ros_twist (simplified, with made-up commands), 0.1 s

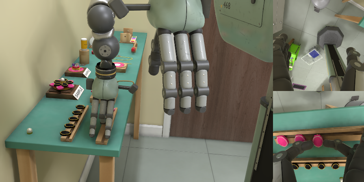R 436 -157 22, -1 -4 -100, 32 95 -4, 19, tips 0 -20 129, 23 96 135, 0 16 131, -23 90 139. L 405 270 311, 0 0 -100, 0 -100 0, 126, tips 0 76 145, 23 -74 147, 0 -74 147, -23 -74 147. Base. Camera 570 704 488, -24 -89 -39, -97 24 4

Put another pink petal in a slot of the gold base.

right_twist: {linear: {x: -0.022, y: -0.092, z: 0.118}, angular: {x: -0.06, y: -0.03, z: 1.36}}
right_gripper: {position: 0.003}
right_thumb: {thumb_x: 0.000, thumb_y: 0.000, thumb_z: 0.000}
right_index: {index_x: 0.000, index_y: 0.000, index_z: 0.000}
right_middle: {middle_x: 0.000, middle_y: 0.000, middle_z: 0.000}
right_ring: {ring_x: 0.000, ring_y: 0.000, ring_z: 0.000}
left_twist: {linear: {x: 0.000, y: 0.000, z: 0.000}, angular: {x: 0.00, y: 0.00, z: 0.00}}
left_gripper: {position: 0.126}
left_thumb: {thumb_x: 0.000, thumb_y: 0.000, thumb_z: 0.000}
left_index: {index_x: 0.000, index_y: 0.000, index_z: 0.000}
left_middle: {middle_x: 0.000, middle_y: 0.000, middle_z: 0.000}
left_ring: {ring_x: 0.000, ring_y: 0.000, ring_z: 0.000}
cmd_vel: {linear: {x: 0.000, y: 0.000}, angular: {z: 0.00}}
